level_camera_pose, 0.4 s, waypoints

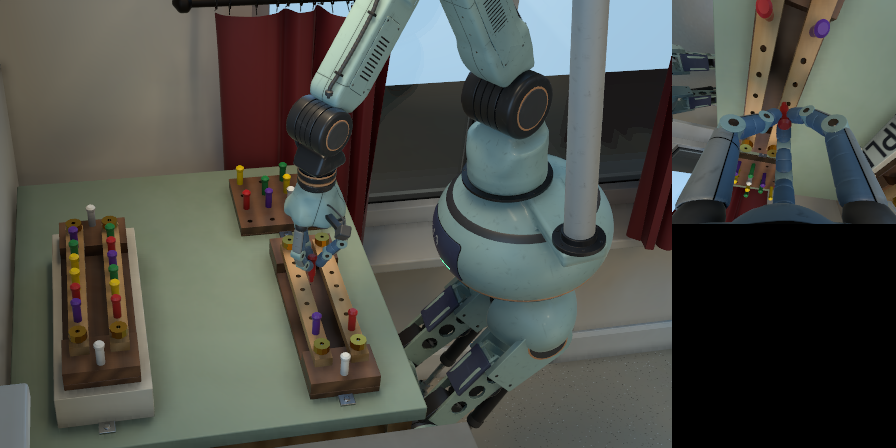R 18 1033 1322, 0 100 1, -100 0 2, 7, tips 0 -11 145, 11 6 145, -9 5 146. Base. Camera 1155, 3 59 81, 100 -5 0
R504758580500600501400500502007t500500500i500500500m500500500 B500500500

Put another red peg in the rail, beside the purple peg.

R505759566500600500400500505000t500511494i486492491m515492491
